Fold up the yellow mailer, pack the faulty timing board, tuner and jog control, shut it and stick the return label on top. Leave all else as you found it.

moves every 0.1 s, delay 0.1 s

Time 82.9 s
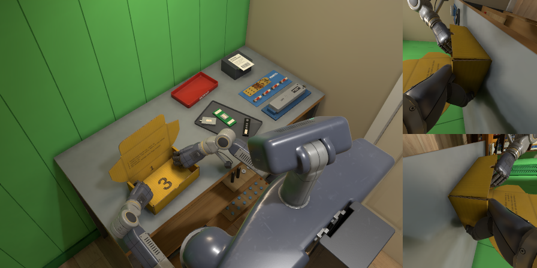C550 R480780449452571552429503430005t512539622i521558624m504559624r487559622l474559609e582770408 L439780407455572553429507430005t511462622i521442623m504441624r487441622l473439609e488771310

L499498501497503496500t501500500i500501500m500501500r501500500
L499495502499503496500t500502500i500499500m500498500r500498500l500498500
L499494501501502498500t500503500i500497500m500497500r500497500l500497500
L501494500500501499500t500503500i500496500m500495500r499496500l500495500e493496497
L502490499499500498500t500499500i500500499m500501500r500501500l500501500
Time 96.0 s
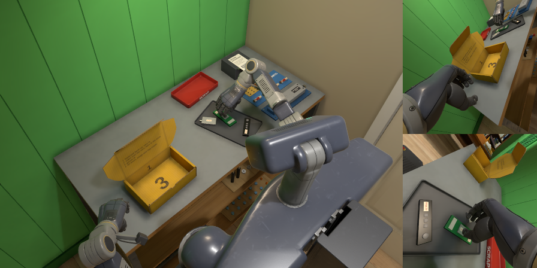C550 R530769505486598516426500433029t515525625i521569626m504569625r487569622l472572609e588734452 L440742366499597526502526403030t515476624i521430626m504431625r487429622l472428609e469759292

R500500499t500498500i500501500m500501500r500502500l500501500
R500503501
R500506502t500496500i500503500m500504500r500504500l500504500
R499506502m500503500
R499506502500501500500t500496500i500504500m500504500r500504500l500504500
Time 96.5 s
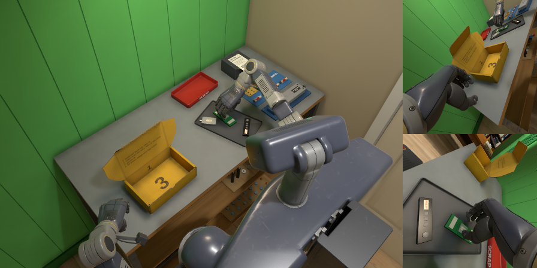C550 R530771506486598516426500433036t515521625i521572626m504572625r487573622l472575609e587734452 L440742366499597526502526403030t515476624i521430626m504431625r487429622l472428609e469759292

R499506503t500497500i500504500m500503500r500503500l500503500
R499506503t500496500i500504500m500504500r500504500l500504500
R499506502t500496500i500504500m500504500r500504500l500504500
R499508502t500496500i500504500m500504500r500504500l500504500
R499511502t500496500m500503500r500503500l500503500
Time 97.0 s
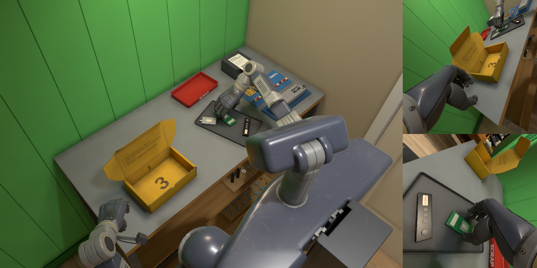C550 R529775508486598516425500434047t515516625i521578626m504578625r487579622l472581610e585733453 L440742366499597526502526403030t515476624i521430626m504431625r487429622l472428609e469759292

R500513501
R500514500
R501512499
R501506499
R501503499500501500500i500501500
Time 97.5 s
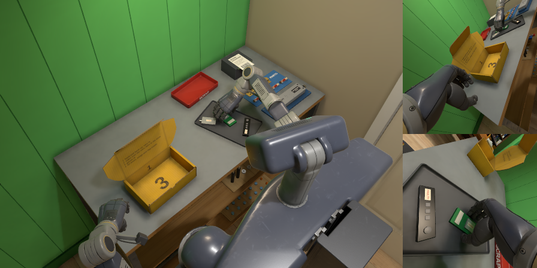C550 R529781509486598516425500434051t514513625i520580625m504580625r487580622l472583610e584734452 L440742366499597526502526403030t515476624i521430626m504431625r487429622l472428609e469759292

hold
Rt501506500i501494500m500494500r500494500l500496500
Rt501504500i501496500m500496500l500494500
Rt501507499i500496500m500499500r500494500l500494500
Rt501514497i500491499m500497499r500495500l500495500
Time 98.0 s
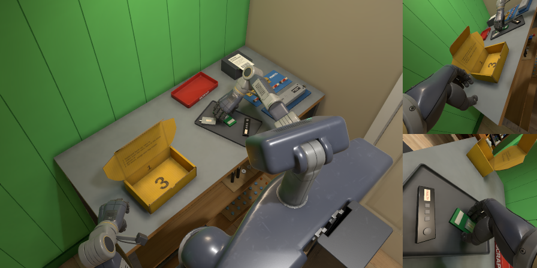C550 R529781508486598515425499434044t515518625i521578625m504576625r487575622l472577610e584734452 L440742366499597526502526403030t515476624i521430626m504431625r487429622l472428609e469759292

Rt501520495i500488498m500495498l500496500
Rt501517496i500487498
Ri500486498m500493499r500499500l500498500
Rr500499500
hold
Rt501516497i500486498r500499500l500499500
hold
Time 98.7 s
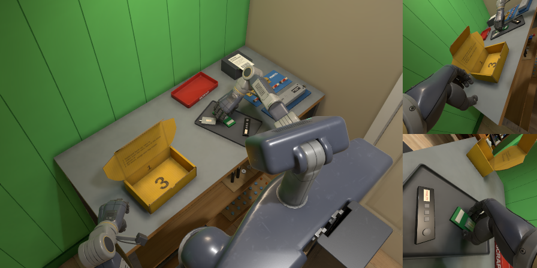C550 R529781508485598515425499434038t516523624i521577625m504575625r487570622l472572610e584734452 L440742366499597526502526403030t515476624i521430626m504431625r487429622l472428609e469759292

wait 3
R502497500
R502491500
R501483500t500514497i499489498
R501477499t500511498i499491499m501497500
R501475499t500501500i500497500m500497500
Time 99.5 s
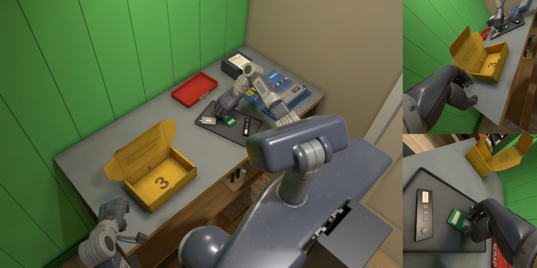C550 R529775509486598516425500434018t516535622i520566624m504570624r487570622l472572610e585733453 L440742366499597526502526403030t515476624i521430626m504431625r487429622l472428609e469759292

R501477499t499489503i501503502m500499501
R500486499
hold
hold
R509498493500510500500t500498500i500502500m500501500r500501500l500501500
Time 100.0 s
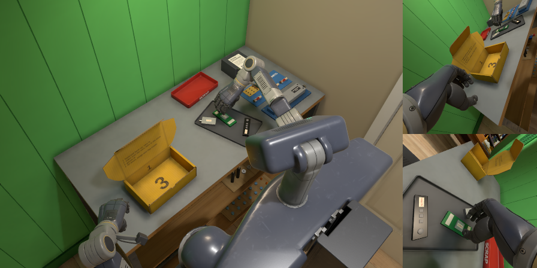C550 R529769509486598516425500434029t515525624i521569626m504569625r487570622l472572610e585731454 L440742366499597526502526403030t515476624i521430626m504431625r487429622l472428609e469759292

R518497487500520500500t500498500i500503500m500502500r500502500l500502500
R522497485500524500500m500502500
R521496485500524501500t500498500i500502500m500502500r500502500l500502500
R520497485500524500500
R519497486500524500500t500497500i500502500m500502500r500502500l500502500
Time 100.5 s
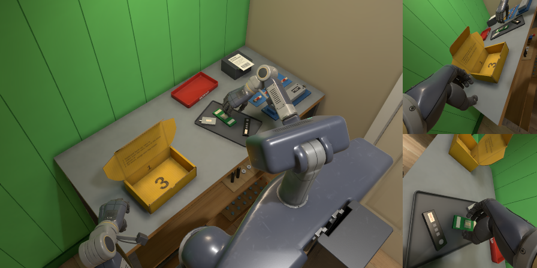C550 R540767502494598520404500471034t514522624i521572626m504572625r487572622l472574610e597748441 L440742366499597526502526403030t515476624i521430626m504431625r487429622l472428609e469759292

R519497486500523500500
R520497486500523500500i500502500m500502500r500502500l500502500
R520497485500524500500
R519497486500522500500t501499500
R512498492500514500500
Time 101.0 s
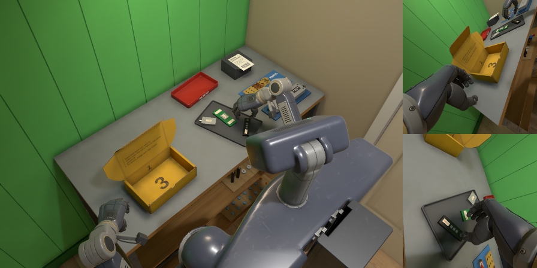C550 R550766494503598521401500514039t515520624i521574626m504574625r487575622l472576610e601759426 L440742366499597526502526403030t515476624i521430626m504431625r487429622l472428609e469759292

R504499497
hold
hold
hold
hold
R501500499
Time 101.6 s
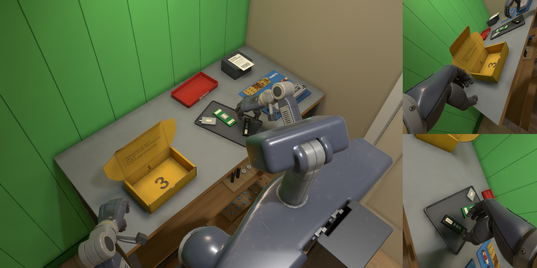C550 R551766494504598521402500518040t515520624i521574626m504574625r487575622l472576610e600760425 L440742366499597526502526403030t515476624i521430626m504431625r487429622l472428609e469759292

R502500499
hold
hold
hold
R501514499e502504493
R502528500
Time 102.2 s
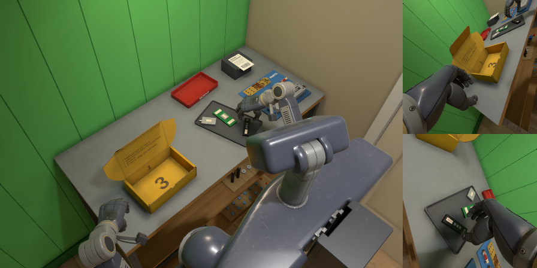C550 R551768494504598521402500518040t515520624i521574626m504574625r487575622l472576610e601760424 L440742366499597526502526403030t515476624i521430626m504431625r487429622l472428609e469759292

R502529500
R501522499500500500500
R501518499
R501515500
R500509499
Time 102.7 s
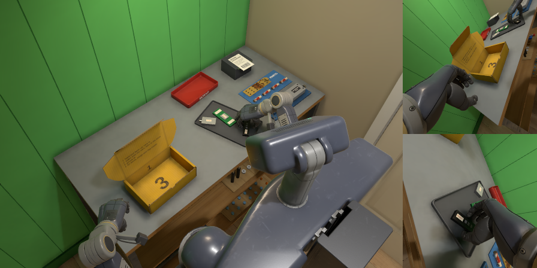C550 R552780494504598520402500518040t515520624i521574626m504574625r487575622l472576610e600764419 L440742366499597526502526403030t515476624i521430626m504431625r487429622l472428609e469759292

hold
Ri500501500
R501503500
Rt500504500i500496500m500496500r500496500l500497500
R501501500t500512500i500489500m500488500r500488500l500489500
R501500500t500512500i500488500m500488500r500488500
Rt500503499i500496499m500499499r500494500l501494499
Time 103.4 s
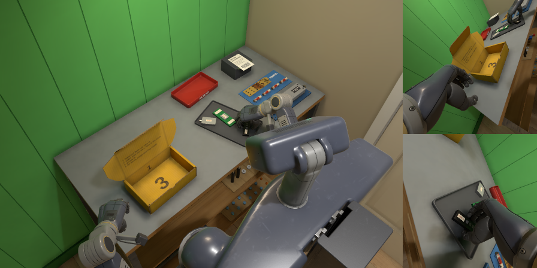C550 R551781494503598521402499518027t515526625i521570626m504567626r487567622l472569610e599764418 L440742366499597526502526403030t515476624i521430626m504431625r487429622l472428609e469759292

Rt500508497i500497498m500499498r500498500l501498499
Rt501514496i500495498m500497498l500499500
Rt501515496i500492498m500495498
Ri500491498m501494498r500499499l500499500
R501499499i500490498r500498499l500499500
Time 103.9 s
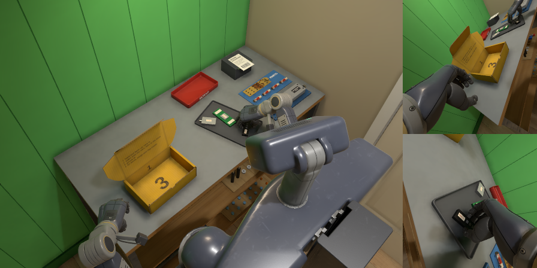C550 R552781494503598521402500518023t516529624i521568625m504568625r487563622l472565609e599764418 L440742366499597526502526403030t515476624i521430626m504431625r487429622l472428609e469759292

R501494499
R501487499t500514496
R501473500
R500464499t499509498i499494499m500495499
R500474499
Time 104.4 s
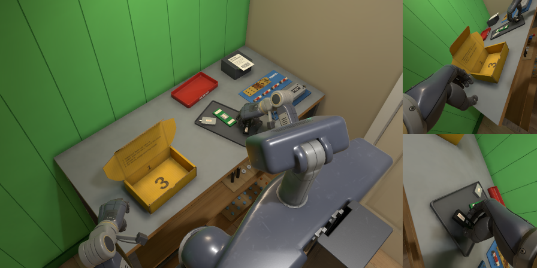C550 R552773494504598521402500518023t516529624i521568625m504567625r487563621l472564609e601761423 L440742366499597526502526403030t515476624i521430626m504431625r487429622l472428609e469759292

R500490499
Rt500510497
hold
hold
hold
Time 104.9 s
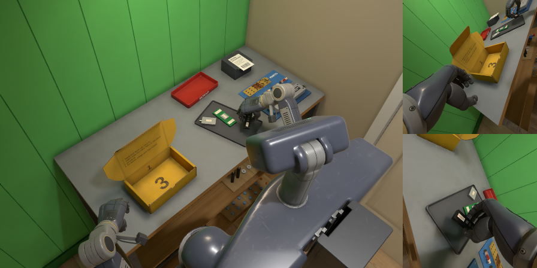C550 R552768494504598521402500518024t515528624i521567626m504567625r487562621l472564609e601761424 L440742366499597526502526403030t515476624i521430626m504431625r487429622l472428609e469759292

R483495487500490500500
R465491474500479500500
R458490469500475500500e493493513
R458490469500475500500t500511497e492491515
R458489470500475500500e488490517
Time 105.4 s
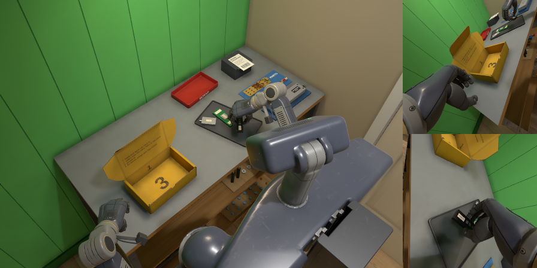C550 R537765484498598521401500489024t515528624i521567626m504567625r487562621l472564609e598758429 L440742366499597526502526403030t515476624i521430626m504431625r487429622l472428609e469759292

R458489470500475500500t500510498e484490518
R459490470500476500500t500511497e482489519
R459490470499476501500t501513497i500493498m500495498
R458490469499478501500t501514496i500492498r501499500
R458491468500481500500t501515496m500494498
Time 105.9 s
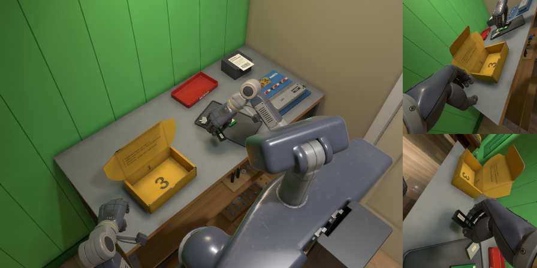C550 R514760468489598517416500446023t515528624i521567625m504567625r487562621l472564609e587752439 L440742366499597526502526403030t515476624i521430626m504431625r487429622l472428609e469759292

R460494467500485500500r500498500
R461496465500490501500
R461498464500495501500t500512496i500493498m500495498
R461499463500498501500t500510498i500495499m500496499e476495500
R462500463
